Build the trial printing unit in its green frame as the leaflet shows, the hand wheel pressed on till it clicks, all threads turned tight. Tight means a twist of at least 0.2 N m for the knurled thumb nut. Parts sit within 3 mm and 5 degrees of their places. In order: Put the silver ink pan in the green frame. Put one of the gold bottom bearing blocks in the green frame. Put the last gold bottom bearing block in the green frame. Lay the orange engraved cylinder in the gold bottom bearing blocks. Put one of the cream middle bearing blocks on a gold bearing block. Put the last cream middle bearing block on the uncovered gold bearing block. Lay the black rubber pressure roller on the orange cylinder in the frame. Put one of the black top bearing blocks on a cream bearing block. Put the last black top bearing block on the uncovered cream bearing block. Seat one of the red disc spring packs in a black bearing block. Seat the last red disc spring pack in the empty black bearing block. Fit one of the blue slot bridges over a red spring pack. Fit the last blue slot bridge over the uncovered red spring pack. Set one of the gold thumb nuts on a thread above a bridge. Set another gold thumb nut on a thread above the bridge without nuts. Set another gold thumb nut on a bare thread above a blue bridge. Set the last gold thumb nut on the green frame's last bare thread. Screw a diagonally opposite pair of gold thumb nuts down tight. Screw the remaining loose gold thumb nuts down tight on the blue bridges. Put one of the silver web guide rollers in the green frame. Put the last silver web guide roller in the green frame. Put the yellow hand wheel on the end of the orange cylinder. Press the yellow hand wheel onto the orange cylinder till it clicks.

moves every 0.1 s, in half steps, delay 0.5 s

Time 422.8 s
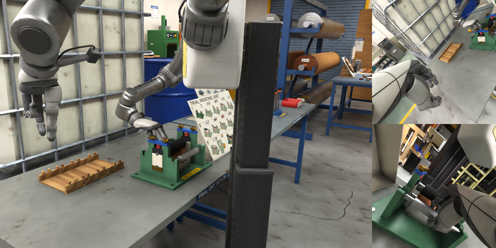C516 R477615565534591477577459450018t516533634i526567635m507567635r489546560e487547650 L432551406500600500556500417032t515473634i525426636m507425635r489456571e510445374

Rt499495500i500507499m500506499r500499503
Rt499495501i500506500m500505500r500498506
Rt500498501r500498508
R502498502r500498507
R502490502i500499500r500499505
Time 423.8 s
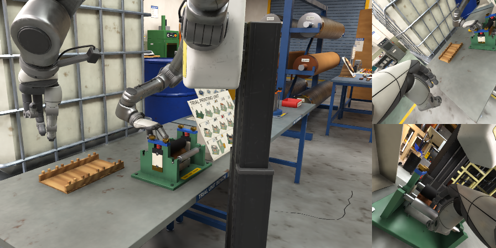C516 R477615565534591477577459450032t515526634i526575636m507575635r489544568e487547650 L432551406500600500556500417032t515473634i525426636m507425635r489456571e510445374

hold
R502494502
hold
hold
hold
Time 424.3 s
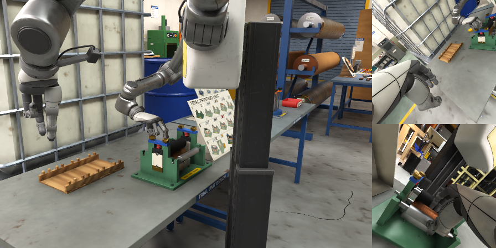C516 R477607565534591478577460450032t515527634i526574635m507575635r489544571e486543652 L432551406500600500556500417032t515473634i525426636m507425635r489456571e510445374

Rt499496501i499506501m500496498
R502500500t497485502i497518503m499482485
Rt495473501i494528501m499474466
Rt495469498i493529498m500477456
Rt497477497i494521496m501491465
Rm501499478
Rm500500490
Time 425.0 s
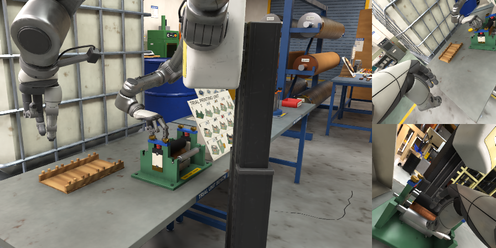C516 R477605565534591477577459450032t515526634i525575636m507574635r489544571e486542653 L432551407500600500556500417032t515473634i525426636m507425635r489456571e510445374

Rm500500495
R502500502500502500500t500503500i499498500
R502498504504504498500t501506500i499495501
R500496508512504496500t501509500i499492501
R495494518522508491500t502510500i500491500
